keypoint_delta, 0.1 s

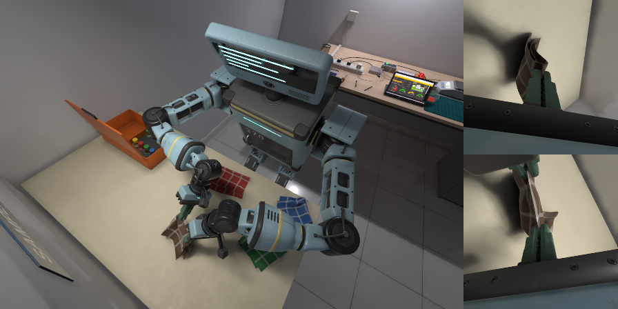R -137 730 347, -43 79 -43, -75 -58 -32, 3. L -105 729 265, -60 80 -3, -75 -58 -31, 3. Base. Camera 831, 4 74 67, 100 -6 0

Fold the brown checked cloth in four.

R510502504495497499502503502 L510503505502501500495496497 B500500500
